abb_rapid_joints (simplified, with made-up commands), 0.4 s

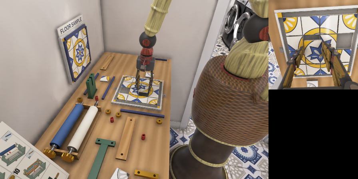R joints -5 20 41 103 -1 16 87, 480 40 67, 0 -1 -100, 99 16 0, 54. Torso joints 369. Base. Camera 283 794 646, 25 -75 -62, -94 -34 3
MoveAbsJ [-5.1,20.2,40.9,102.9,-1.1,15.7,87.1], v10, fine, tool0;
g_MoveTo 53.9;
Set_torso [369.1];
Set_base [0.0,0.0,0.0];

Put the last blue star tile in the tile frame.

MoveAbsJ [-6.4,21.0,41.4,102.6,-0.1,15.1,86.7], v40, fine, tool0;
g_MoveTo 45.1;
Set_base [0.0,0.1,0.0];
